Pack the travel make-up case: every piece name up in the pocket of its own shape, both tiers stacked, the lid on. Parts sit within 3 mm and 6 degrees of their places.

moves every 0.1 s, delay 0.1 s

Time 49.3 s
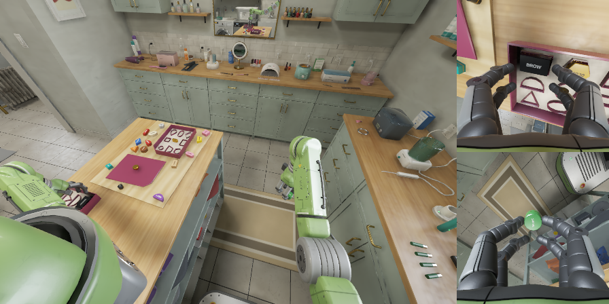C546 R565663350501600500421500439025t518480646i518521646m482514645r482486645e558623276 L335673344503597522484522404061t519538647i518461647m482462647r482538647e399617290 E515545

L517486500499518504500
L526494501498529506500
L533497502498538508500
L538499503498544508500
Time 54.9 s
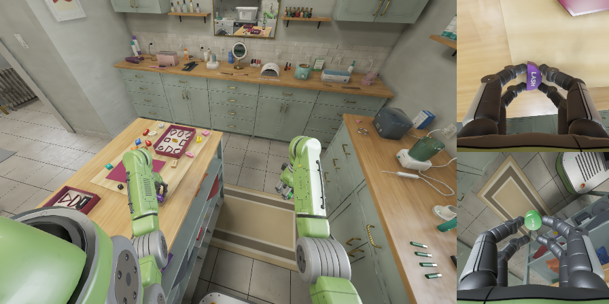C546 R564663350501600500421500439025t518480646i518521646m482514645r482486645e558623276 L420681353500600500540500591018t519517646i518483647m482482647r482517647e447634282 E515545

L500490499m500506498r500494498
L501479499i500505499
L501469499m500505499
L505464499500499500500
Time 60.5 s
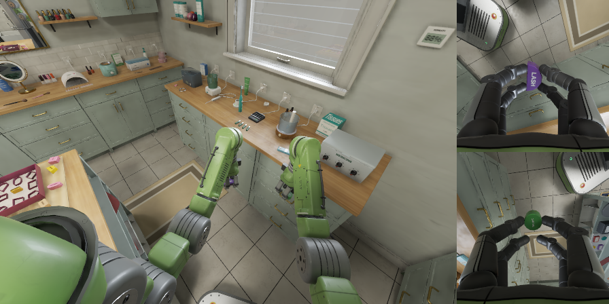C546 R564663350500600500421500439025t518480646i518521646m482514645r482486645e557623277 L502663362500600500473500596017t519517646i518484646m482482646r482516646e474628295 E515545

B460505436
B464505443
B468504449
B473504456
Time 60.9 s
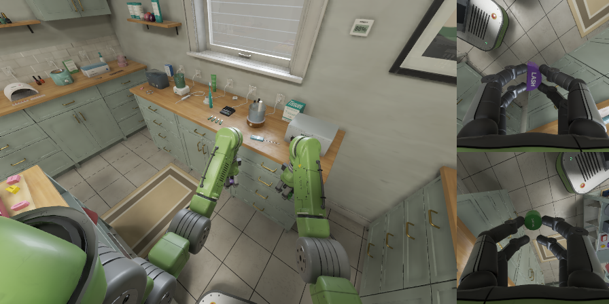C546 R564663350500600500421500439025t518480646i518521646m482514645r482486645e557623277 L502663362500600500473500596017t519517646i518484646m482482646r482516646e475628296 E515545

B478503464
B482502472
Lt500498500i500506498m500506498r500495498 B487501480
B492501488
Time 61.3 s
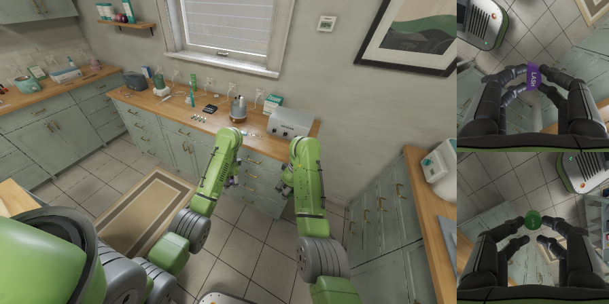C546 R564663351500600500421500439025t518480646i518521646m482514645r482486645e558623277 L503663362500600500473500596017t519517646i518484646m482482646r482516646e475628296 E515545

hold
hold
hold
hold
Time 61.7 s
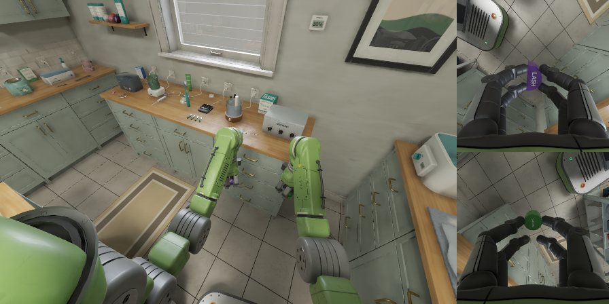C546 R564663350500600500421500439025t518480646i518521646m482514645r482486645e558623277 L503663362500600500473500596017t519518646i518485646m482483646r482517646e475628296 E515545

hold
hold
hold
B497501500
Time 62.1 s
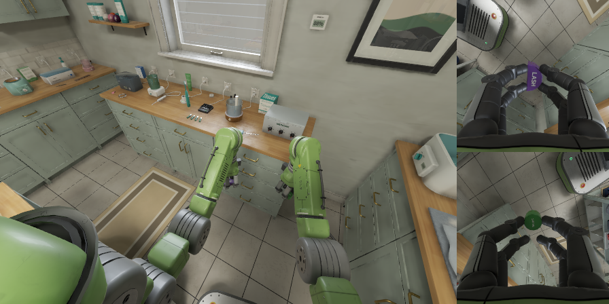C546 R564663350501600500421500439025t518480646i518521646m482514645r482486645e557623276 L502663362500600500473500596017t519518646i518485646m482483646r482517646e475628295 E515545

B492502500
B487503500
B482504501
B478505501
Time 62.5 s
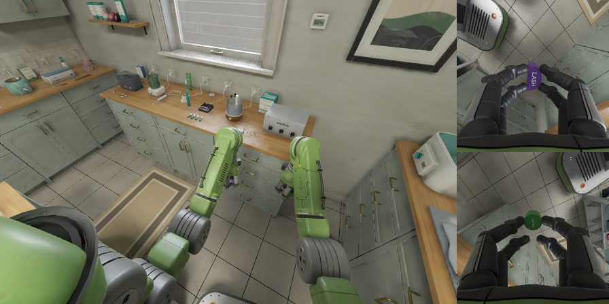C546 R564663349500600500421500439025t518480646i518521646m482514645r482486645e557623275 L502663361500600500473500596017t519518646i518485646m482483646r482517646e474628294 E515545

B473506501
B468507501
B463508501
B459509501
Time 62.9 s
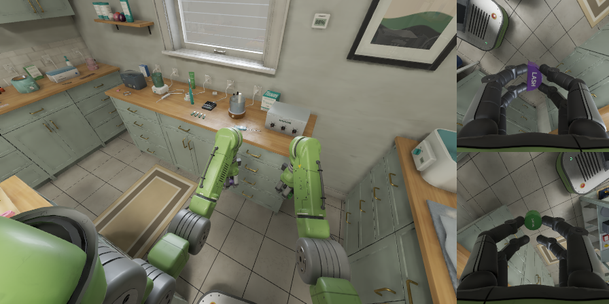C546 R564663350500600500421500439025t518480646i518521646m482514645r482486645e557623275 L502663361500600500473500596017t519518646i518485646m482483646r482517646e475628294 E515545

B455510501
B451511501
B447512501
B444512502
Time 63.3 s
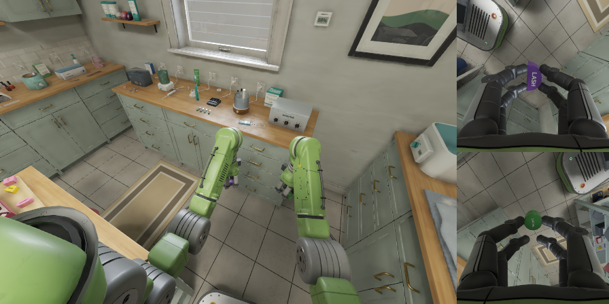C546 R564663350500600500421500439025t518480646i518521646m482514645r482486645e557623275 L502663361500600500473500596017t519518646i518485646m482483646r482517646e475628294 E515545

B441513502
B437514502
B434515501
B432515502
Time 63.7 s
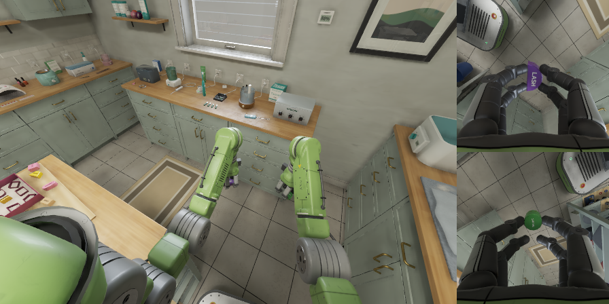C546 R564663350500600500421500439025t518480646i518521646m482514645r482486645e557623276 L502663361500600500473500596017t519518646i518485646m482483646r482517646e475628295 E515545

B430515502
B427516502
B425517502
B424517502
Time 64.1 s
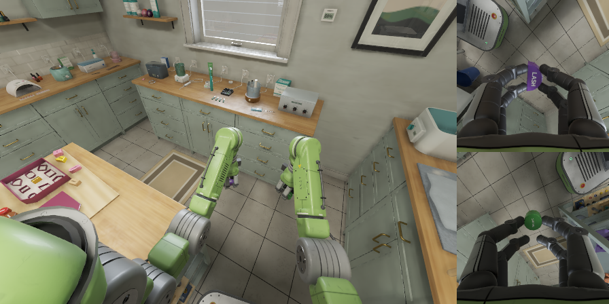C546 R564663350501600500421500439025t518480646i518521646m482514645r482486645e557623276 L502663362500600500473500596017t519518646i518485646m482483646r482517646e475628295 E515545

B424517502
B423517502
B422517502
B422517502
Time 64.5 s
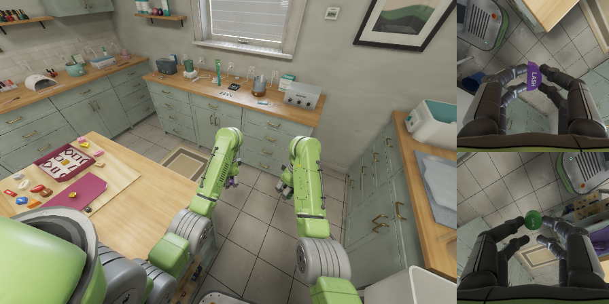C546 R564663350501600500421500439025t518480646i518521646m482514645r482486645e557623276 L502663362500600500473500596017t519518646i518485646m482483646r482517646e475628295 E515545

B422517502
B423517503
B424517503
B425517502
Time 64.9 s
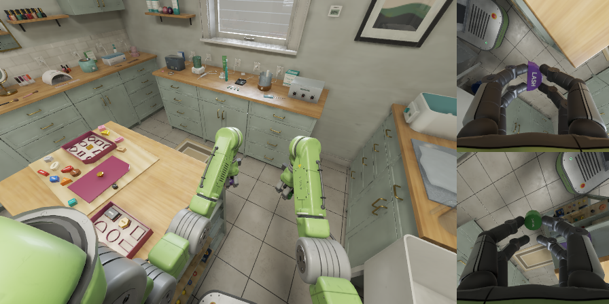C546 R564663350501600500421500439025t518480646i518521646m482514645r482486645e557623276 L502663362500600500473500596017t519518646i518485646m482483646r482517646e475628295 E515545

B426516501
B427516502
B430515502
B433515502
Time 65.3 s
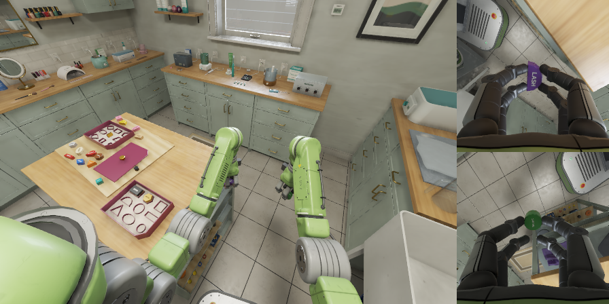C546 R564663350501600500421500439025t518480646i518521646m482514645r482486645e558623276 L503663362500600500473500596017t519518646i518485646m482483646r482517646e475628295 E515545

B435514502
B438514502
B441513502
Lt500496499i500505498m500504499 B444513501
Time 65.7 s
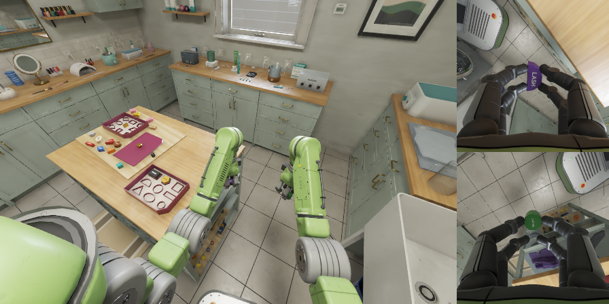C546 R564663350501600500421500439025t518480646i518521646m482514645r482486645e558623277 L503663362500600500473500596017t519518646i518485646m482483646r482517646e475628296 E515545

B448512501
B452511501
B457509502
B460509501
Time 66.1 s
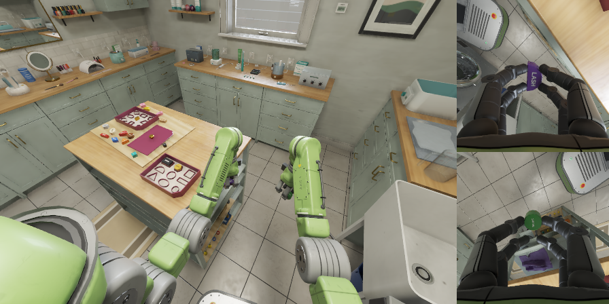C546 R564663350501600500421501439025t518480646i518521646m482514645r482486645e558623277 L503663362500600500473500596017t519517646i518484646m482483646r482517646e475628296 E515545

B465508501
B469507501
B474505501
B479505500
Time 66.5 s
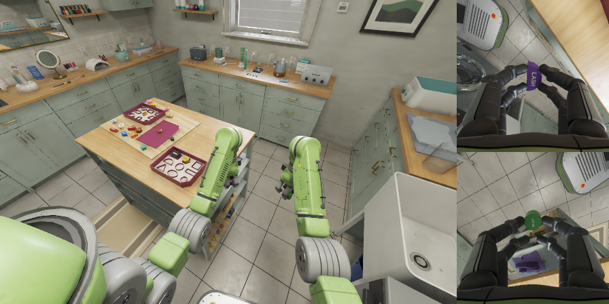C546 R564663350501600500421500439025t518480646i518521646m482514645r482486645e558623277 L503663362500600500473500596017t519517646i518484646m482483646r482517646e475628296 E515545

B484504500
B489503500
B494501500
hold
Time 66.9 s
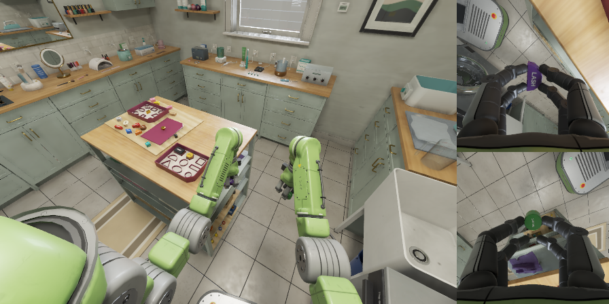C546 R564663351501600500421500439025t518480646i518521646m482514645r482486645e558623277 L503663362500600500473500596017t519517646i518484646m482483646r482517646e475628296 E515545

hold
hold
B499502499
B499506497
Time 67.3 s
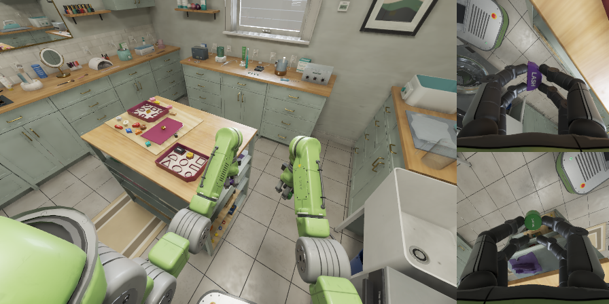C546 R564663350500600500421500439025t518480646i518521646m482514645r482486645e557623276 L502663362500600500473500596017t519517646i518484646m482483646r482517646e475628295 E515545

B498511494
B498517492
B497522489
B497527487
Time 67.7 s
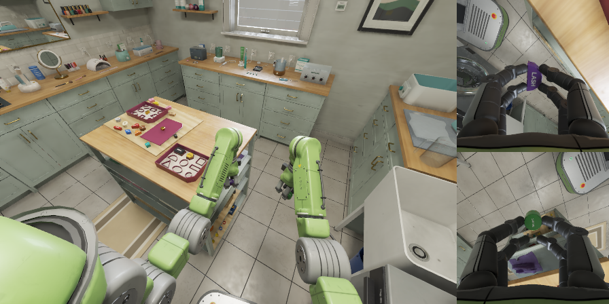C546 R564663350500600500421500439025t518480646i518521646m482514645r482486645e556623276 L502663362500600500473500596017t519517646i518484646m482483646r482517646e474628295 E515545

B496531484
B496535483
B495539480
B495543478
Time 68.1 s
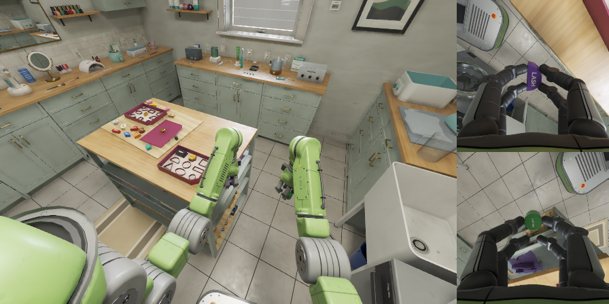C546 R564663350500600500421500439025t518480646i518521646m482514645r482486645e557623276 L502663362500600500473500596017t519517646i518484646m482483646r482517646e475628295 E515545

B495548475
B494551474
B494555472
B493558471
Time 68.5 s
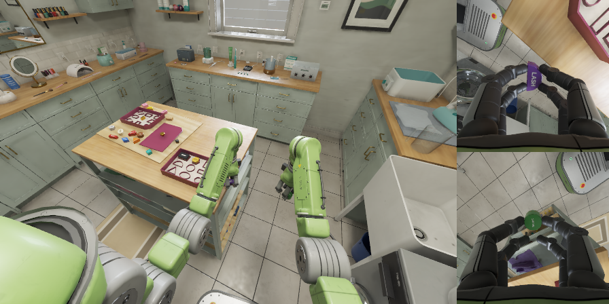C546 R564663350500600500421500439025t518480646i518521646m482514645r482486645e557623276 L502663362500600500473500596017t519517646i518484646m482483646r482517646e474628295 E515545

B494562469
B493564468
B493566467
B493569465
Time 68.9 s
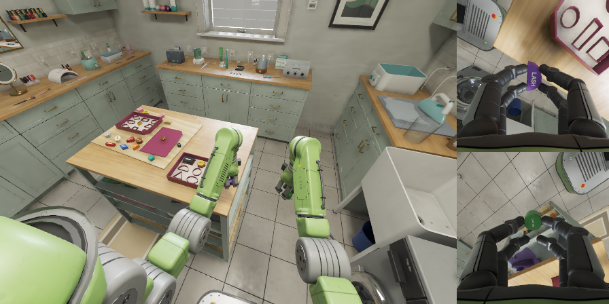C546 R564663350500600500421500439025t518480646i518521646m482514645r482486645e557623277 L502663362500600500473500596017t519517646i518484646m482483646r482517646e475628295 E515545

B493571464
B493572464
B492572464
B492573463
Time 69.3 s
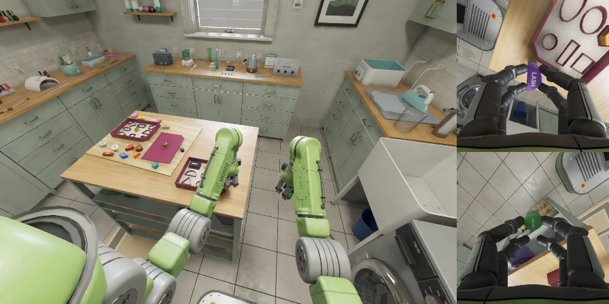C546 R564663350500600500421500439025t518480646i518521646m482514645r482486645e557623276 L502663362500600500473500596017t519517646i518484646m482483646r482517646e475628295 E515545

B492574462
B493574463
B493574463
B493573463
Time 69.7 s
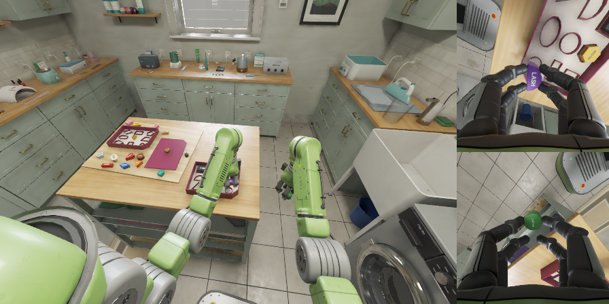C546 R564663350500600500421500439025t518480646i518521646m482514645r482486645e557623277 L502663362500600500473500596017t519517646i518484646m482483646r482517646e475628296 E515545

B492572463
B492570464
B493569465
B493567466
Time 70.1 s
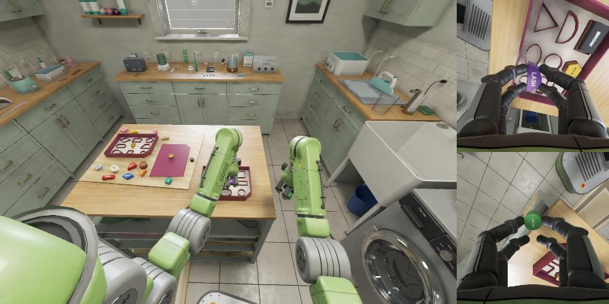C546 R564663350501600500421500439025t518480646i518521646m482514645r482486645e558623276 L503663362500600500473500596017t519517646i518484646m482483646r482517646e475628295 E515545

B493565467
B493562469
B494560470
B493560468
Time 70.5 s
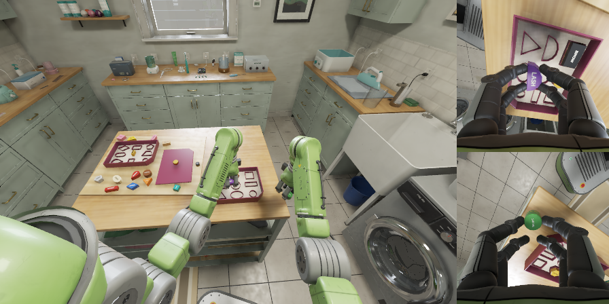C546 R563663349500600500421500439025t518480646i518521646m482514645r482486645e555623274 L502663361500600500473500596017t519517646i518484646m482483646r482517646e473628293 E515545

B493554472
B494549477
B495545479
L503502501 B495541481
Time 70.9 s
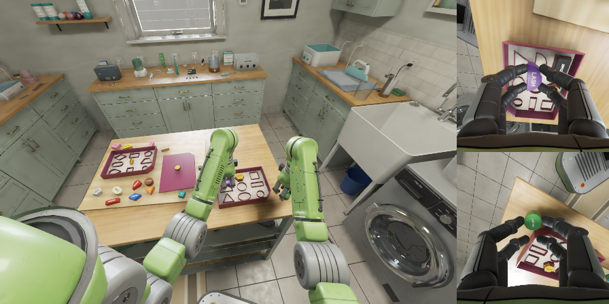C546 R559662347501600501421501439025t518480646i518521646m482514645r482486645e552623272 L498662359500600500473500596017t519517646i518484646m482483646r482517646e469629290 E515545

B495537484
B496531485
B498527486
B498523488
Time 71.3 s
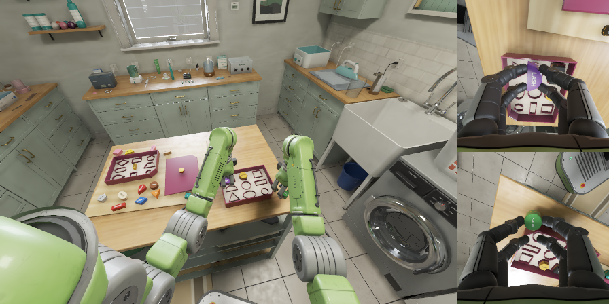C546 R556664353500600500421500439025t518480646i518521646m482514645r482486645e545623281 L494663364499600500473500596017t519517646i518484646m482483646r482517646e463630299 E515545

B498518490
B498512492
B499507495
hold
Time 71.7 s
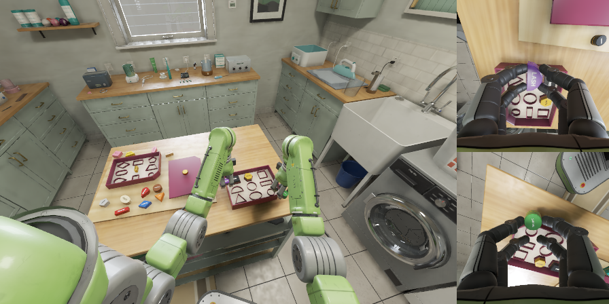C546 R557663352501600500421501439025t518480646i518521646m482514645r482486645e549623279 L496663363500600500473500596017t519517646i518484646m482483646r482517646e466630297 E515545

hold
hold
hold
hold
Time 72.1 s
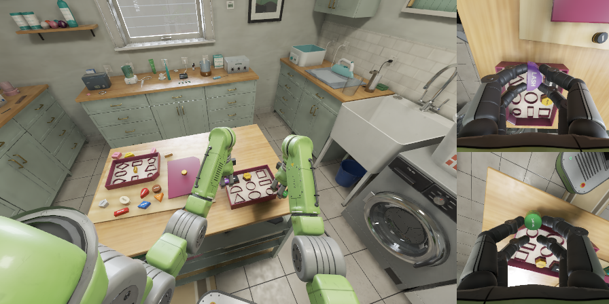C546 R556664352500600500421500439025t518480646i518521646m482514645r482486645e546623279 L494663364500600500473500596017t519517646i518484646m482483646r482517646e464630297 E515545

hold
hold
hold
hold
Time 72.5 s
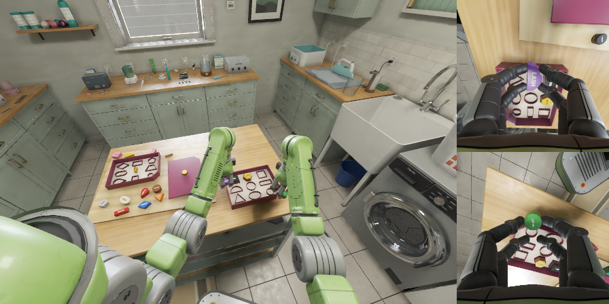C546 R556663352500600500421500439025t518480646i518521646m482514645r482486645e547623280 L494663364500600500473500596017t519517646i518484646m482483646r482517646e464630297 E515545

hold
R498500499 L500501499
L509500501500501500500
L520501503
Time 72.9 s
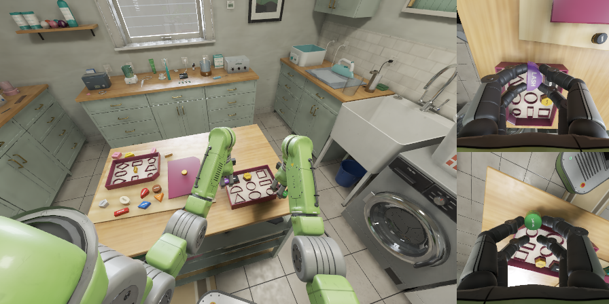C546 R556664352500600500421500439025t518480646i518521646m482514645r482486645e547623279 L495663364500600500473500596017t519517646i518484646m482483646r482517646e464630297 E515545

L528502506500502499500e525490511
L530504506e525488510
L520508504e520491506
L507511501501500500500e514497501
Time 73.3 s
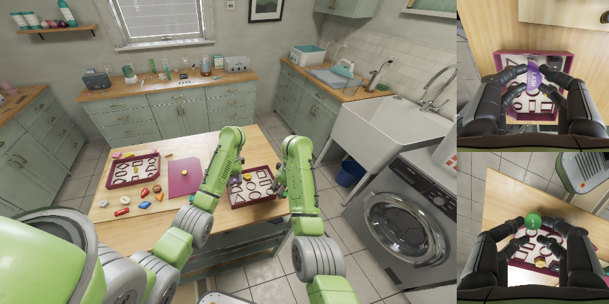C546 R556664352500600500421500439025t518480646i518521646m482514645r482486645e547623279 L505664366500600499475501597017t519517646i518484646m482483646r482517646e469628301 E515545

L498510499e510500500
L497506499e510499500
hold
hold
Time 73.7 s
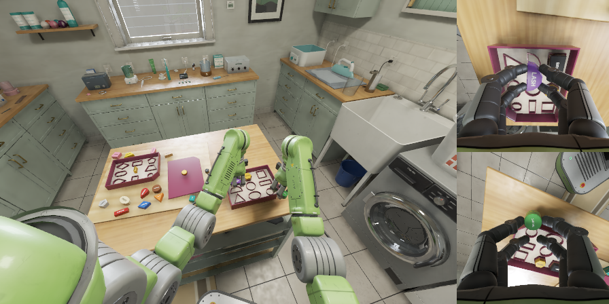C546 R556663352500600500421500439025t518480646i518521646m482514645r482486645e547623279 L507667366500600500475500597017t519517646i518484646m482483646r482517646e470628300 E515545

hold
hold
L498501499
L497502499
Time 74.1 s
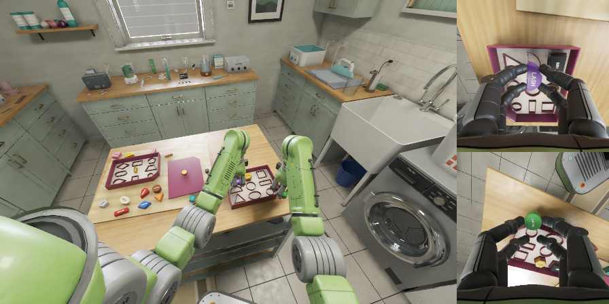C546 R556664352500600500421500439025t518480646i518521646m482514645r482486645e546623279 L507668366500600500475500597017t519517646i518484646m482483646r482517646e470628300 E515545

hold
hold
hold
L498502499500499500500
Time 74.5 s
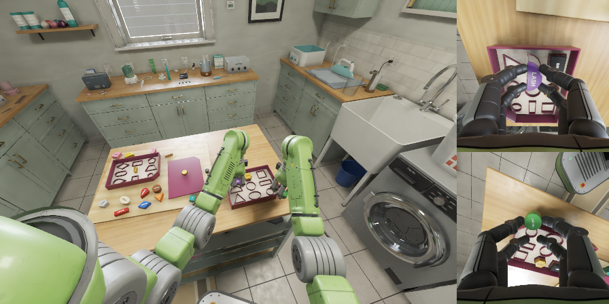C546 R556664352500600500421500439025t518480646i518521646m482514645r482486645e547623279 L507668366500600500475500597017t519517646i518484646m482483646r482517646e470629300 E515545

L498504499500498500500
L498510499500497500500
L498515499500497501500
L498517498
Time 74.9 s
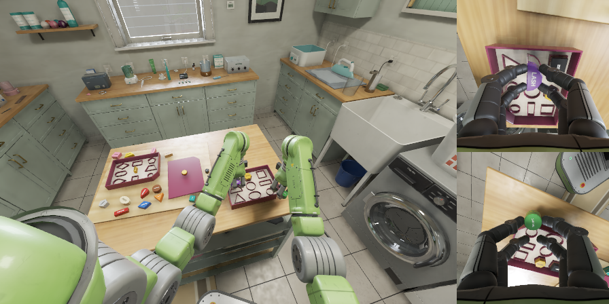C546 R556664352500600500421500439025t518480646i518521646m482514645r482486645e547623279 L507670366500600500472500596017t519517646i518484646m482483646r482517646e470630300 E515545

L499515499500499500500
L499511499
L498507500
L498504499
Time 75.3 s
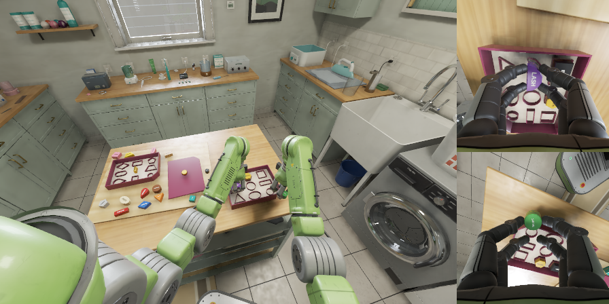C546 R556664352500600500421500439025t518480646i518521646m482514645r482486645e547623279 L507676366499600500470500596017t519517646i518484646m482483646r482517646e470632299 E515545

hold
hold
hold
L499507500
L500512500
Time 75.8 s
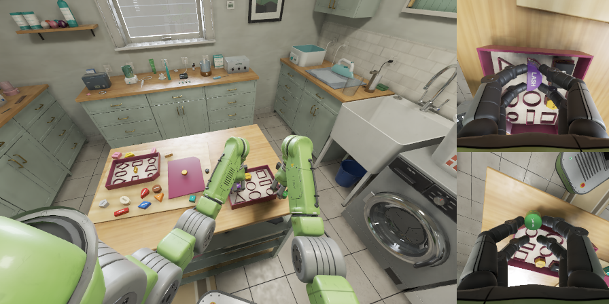C546 R556664352500600500421500439025t518480646i518521646m482514645r482486645e547623279 L507676366499600500471499596017t519517646i518484646m482483646r482517646e469633299 E515545

L499513499
L499510499
L498507499
hold
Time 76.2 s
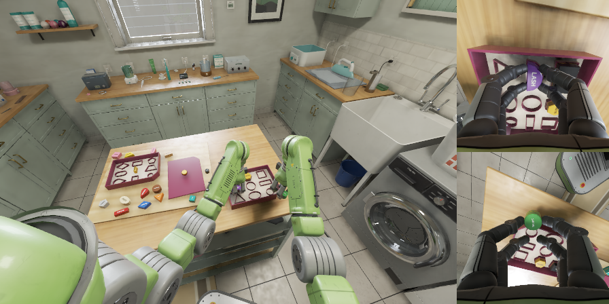C546 R556664352500600500421500439025t518480646i518521646m482514645r482486645e547623279 L507681366499600500470499596017t519517646i518484646m482482646r482516646e469634299 E515545

hold
Lt500498499i500503499m500502499r500498500
L498503499t500501500i500501500m500501500r500499500
Li500499500m500499500r500501500
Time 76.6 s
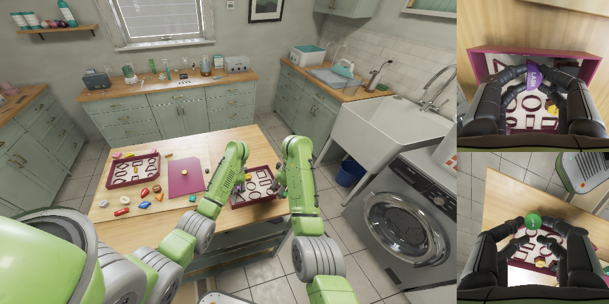C546 R556664352500600500421500439025t518480646i518521646m482514645r482486645e547623279 L507681366499600501470499596017t519517646i518484646m482482646r482516646e469635299 E515545

Lt500502500i500498500m500498500r500502500
Lt500502500i500498500m500498500r500503500
hold
L498499499r500503501
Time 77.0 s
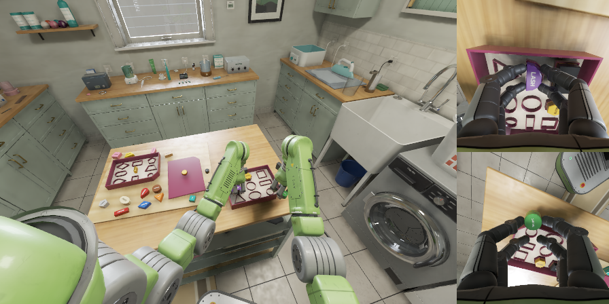C546 R556664352500600500421500439025t518480646i518521646m482514645r482486645e547623279 L507681366499600501471499596022t519519646i518482646m482480646r482517645e469635299 E515545

L498493499r500504501
L498483499i500499500r500502501
L497474499500499500500t500501500
R496500504500498500500 L491473499500498500500i500498500
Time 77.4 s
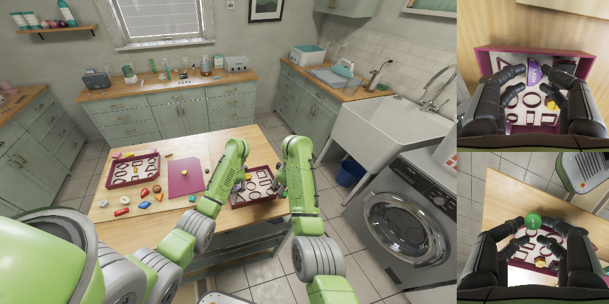C546 R556664352500600500421500439025t518480646i518521646m482514645r482486645e547623279 L507676366499600500470499596023t519520646i518481646m482480646r482520646e470633299 E515545

R490500511500495500500 L481478498500496500500
R482501522500492500500 L467488498500493500500
R474503534500489500500 L453496497499490500500r500501500
R474505534501490500500 L441501496499488500500
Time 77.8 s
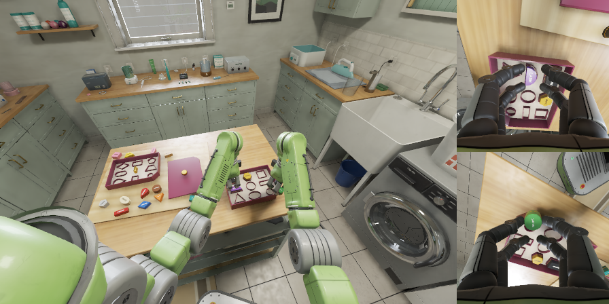C546 R551664358500600500426500432025t518480646i518521646m482514645r482486645e545622284 L498668365499600501463499593025t519521646i518479646m482480646r482520646e466631298 E515545

R482509524501494500500 L433502496499486500500
R490511512 L429501495500485500500
R497508504 L428501494500484501500
R499504500 L428501494499484501500
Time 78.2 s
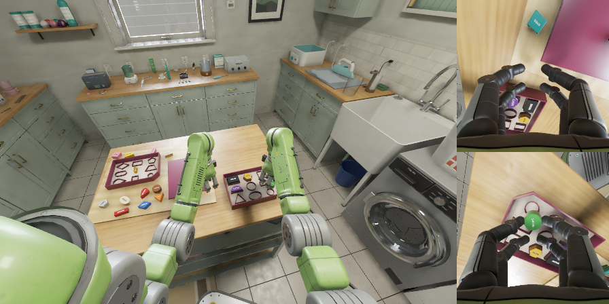C546 R545667366500600500432500427025t518480646i518521646m482514645r482486645e543619291 L472668362500600501446499584025t519521646i518479646m482480646r482521646e457633292 E515545

L428502495499485501500
L427502496500485500500
R498502501 L427503496500485500500
L427503496499484501500
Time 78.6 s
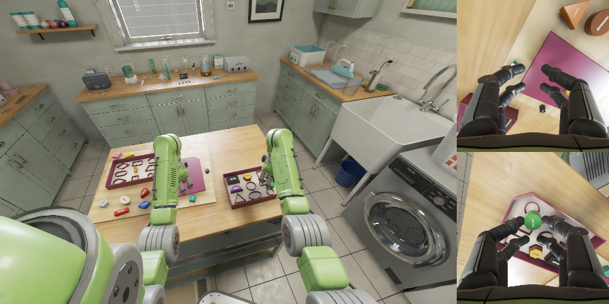C546 R545667366500600500432500427025t518480646i518521646m482514645r482486645e542619292 L443668360500600501429500570025t519521646i518479646m482480646r482521646e447633289 E515545

L427503496499485501500
L427503496500485501500
L428503496500485501500
L429503497500485501500
